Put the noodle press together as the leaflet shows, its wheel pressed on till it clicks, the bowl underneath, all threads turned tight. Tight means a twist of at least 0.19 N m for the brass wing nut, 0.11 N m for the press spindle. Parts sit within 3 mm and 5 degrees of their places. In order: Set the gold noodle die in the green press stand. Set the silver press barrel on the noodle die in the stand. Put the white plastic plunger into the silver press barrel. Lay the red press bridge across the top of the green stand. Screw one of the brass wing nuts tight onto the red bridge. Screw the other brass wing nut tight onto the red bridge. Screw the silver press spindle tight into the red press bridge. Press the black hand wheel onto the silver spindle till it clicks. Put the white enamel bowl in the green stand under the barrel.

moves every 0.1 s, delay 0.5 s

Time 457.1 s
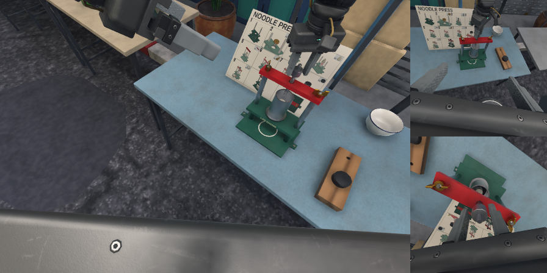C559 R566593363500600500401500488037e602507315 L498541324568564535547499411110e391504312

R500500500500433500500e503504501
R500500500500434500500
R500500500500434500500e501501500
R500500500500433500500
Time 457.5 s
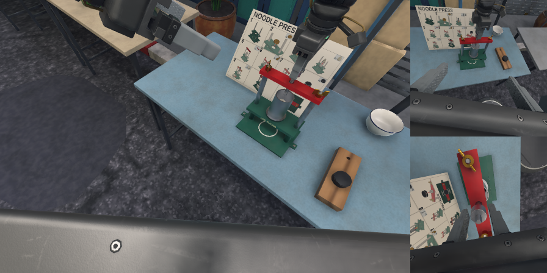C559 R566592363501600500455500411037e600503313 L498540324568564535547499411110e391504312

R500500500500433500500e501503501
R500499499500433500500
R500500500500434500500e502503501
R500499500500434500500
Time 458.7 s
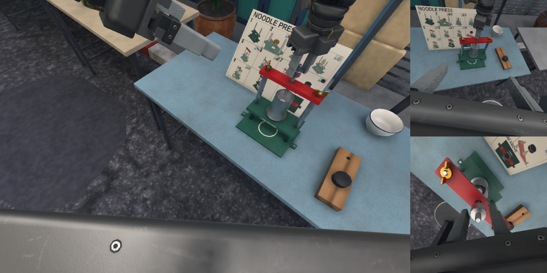C559 R566593363500600500590500544037e601504314 L498541324568564535546499411110e391504312

hold
hold
R500500499500524500500
R500501499500549500500
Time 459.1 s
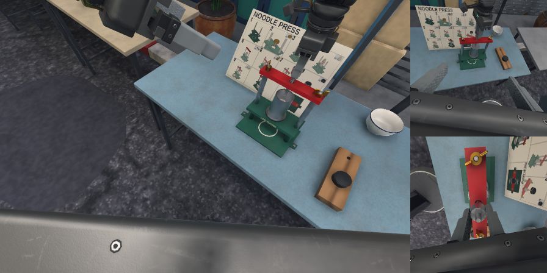C559 R566592363500600500550500587027e600503313 L498540324568564535547499411110e391503312

R500501499500565500500
R500501500500567500500
R500501500500567500500e503507503
R501501500500567500500e501502501
R501501500500567500500
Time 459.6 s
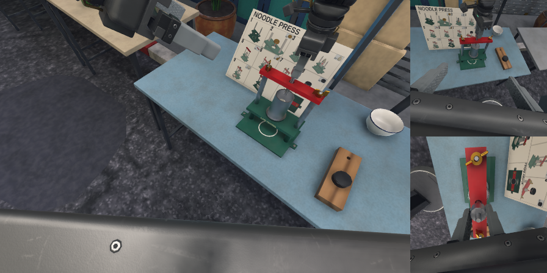C559 R566592363500600500563500577027e601504314 L498540324568564535546499411110e391504312

R501501500500567499500e500500500
R501501500500567499500e500500500
R502501500500566499500e498496499
R502501500500567499500
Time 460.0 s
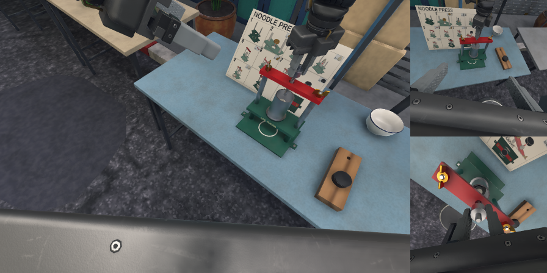C559 R566593363500600500600500502027e603508315 L498540324568564535546499411110e391503312

R502501499500567499500e499499499
R502501499500567499500
R502501499500567499500e499498499
R502501499500567499500e500499500
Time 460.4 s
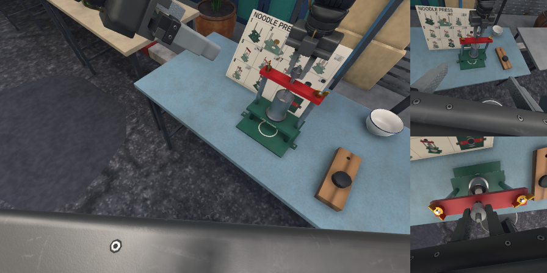C559 R566594363500600500574500433027e603509315 L498541324568564535546499411110e391504312

R502501498500567499500e499499500
R502501498500567499500e500500500
R502501498500567499500
R502501498500566499500e500500500
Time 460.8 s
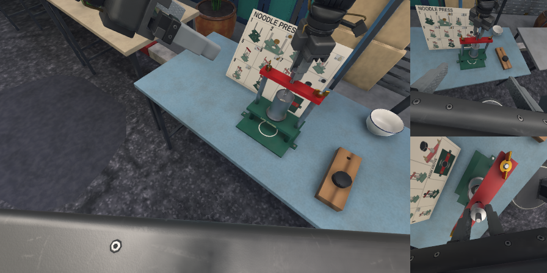C559 R566594363500600500496500400027e603509315 L498540324568564535547498411110e391503312

R502501497500562499510e499500500
R501500497500543499500
hold
R501499498500504500500
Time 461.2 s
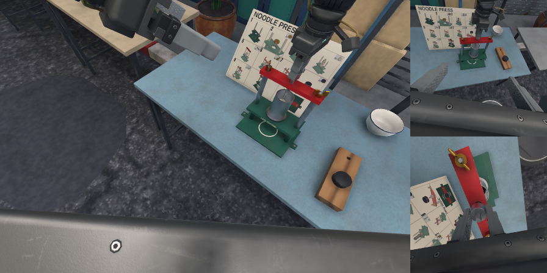C559 R566595363500600500415500448027e603510315 L498541324568564535546498411110e391503312

R501500499500496500500
R500500500500476500500
R499500500499453500500e495491498
R499500500499438500500
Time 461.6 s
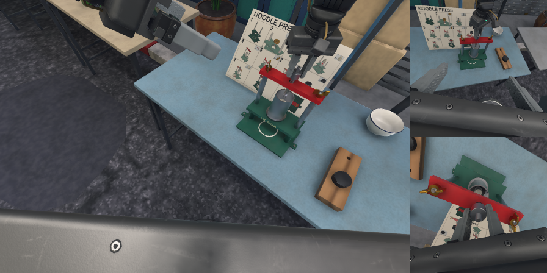C559 R566595363500600500401500512031e604510315 L498540324568564535547498411110e391503312

R500500500500434500500
R500500500500434500500
R500499500500434500500
R500500500500434500500e498497499
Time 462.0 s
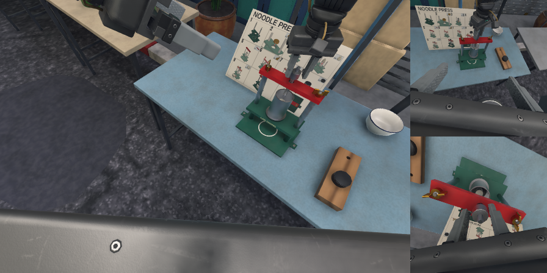C559 R566595363500600500400500506037e604510316 L498540324568564535547499411110e391503312

R500500500500433500500e501500500
R500500500500433500500
R501499500500434500500e500500500
R500500500500434500500e501502500
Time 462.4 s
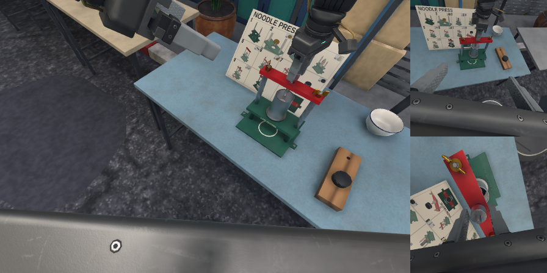C559 R566595363500600500428500431037e602506315 L498540324568564535546499411110e391504312

R500500500500434500500
R500500500500434500500e499498500
R500500499500434500500e500500500
R500499500500434500500
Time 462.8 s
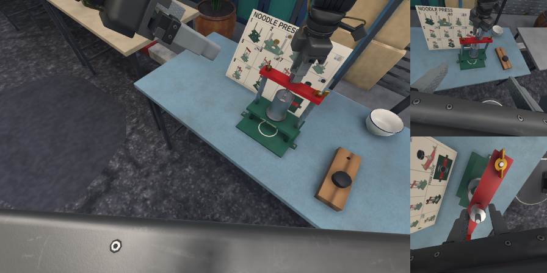C559 R566595363500600500506500400037e601505314 L498541324568564535546499411110e391504312

R500500500500434500500e501502500
R500499500500434500500
R500500499499433500500e501502501
R500499500500433500500
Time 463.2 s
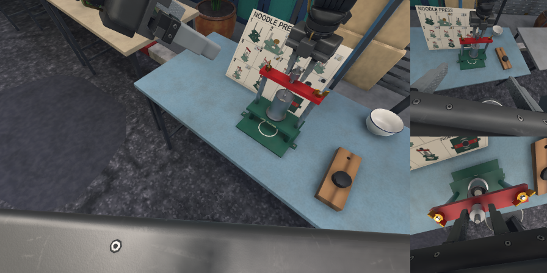C559 R566595363500600500586500449037e601505314 L498540324568564535547499411110e391504312

R500500500500438500463e502504502
R500500500500458500500
hold
R501500500500496500500
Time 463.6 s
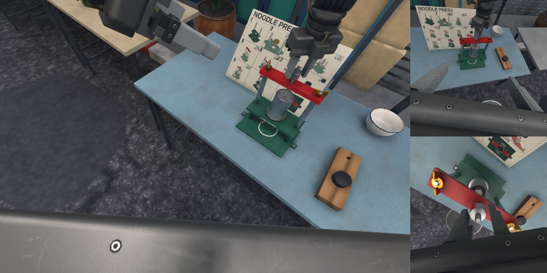C559 R566595363500600500595500532037e601504314 L498540324568564535547499411110e391503312

hold
hold
hold
hold
